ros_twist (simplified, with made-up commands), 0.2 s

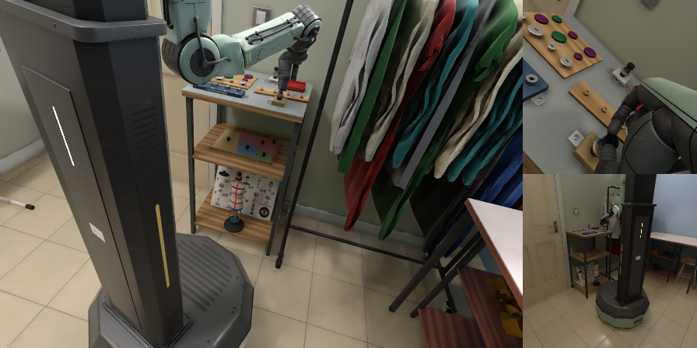R 514 -27 876, 0 0 -100, 85 53 0, 7, tips 22 37 128, 25 72 131, 8 54 76, -14 51 67. Base. Camera -347 -453 1209, 71 37 -60, 54 -83 13

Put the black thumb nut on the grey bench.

twist: {linear: {x: 0.000, y: 0.003, z: 0.006}, angular: {x: 0.00, y: 0.00, z: 1.01}}
gripper: {position: 0.000}
thumb: {thumb_x: 0.000, thumb_y: 0.000, thumb_z: 0.000}
index: {index_x: 0.000, index_y: 0.000, index_z: 0.000}
middle: {middle_x: 0.000, middle_y: 0.000, middle_z: 0.000}
ring: {ring_x: 0.000, ring_y: 0.000, ring_z: 0.000}
cmd_vel: {linear: {x: 0.000, y: 0.000}, angular: {z: 0.00}}
